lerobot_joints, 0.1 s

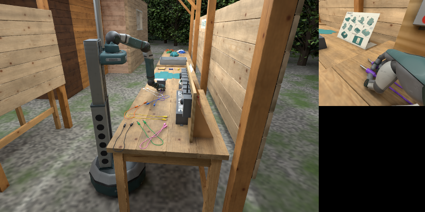R joints -37 98 77 -50 44, 504 382 842, 8 58 -81, 99 6 14, 5, tips 18 32 107, 19 60 107, 6 44 75. Torso joints 936. Base. Camera 198 -1583 1509, 13 91 -39, 99 -14 1
{"j1.pos": -37.3, "j2.pos": 97.9, "j3.pos": 77.0, "j4.pos": -50.5, "j5.pos": 43.8, "grip.pos": 5, "thumb_x.pos": 18.1, "thumb_y.pos": 31.9, "thumb_z.pos": 106.8, "index_x.pos": 19.0, "index_y.pos": 59.7, "index_z.pos": 107.3, "middle_x.pos": 6.2, "middle_y.pos": 43.7, "middle_z.pos": 74.5, "t1.pos": 936.5, "forward.pos": 0.0, "left.pos": 0.0, "turn_left.pos": 0.0}

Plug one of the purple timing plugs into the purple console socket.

{"j1.pos": -37.5, "j2.pos": 98.1, "j3.pos": 76.8, "j4.pos": -49.9, "j5.pos": 44.3, "grip.pos": 7, "thumb_x.pos": 17.1, "thumb_y.pos": 29.9, "thumb_z.pos": 105.8, "index_x.pos": 18.0, "index_y.pos": 60.7, "index_z.pos": 107.3, "middle_x.pos": 6.2, "middle_y.pos": 43.7, "middle_z.pos": 74.6, "t1.pos": 936.2, "forward.pos": 0.0, "left.pos": 0.0, "turn_left.pos": 0.0}
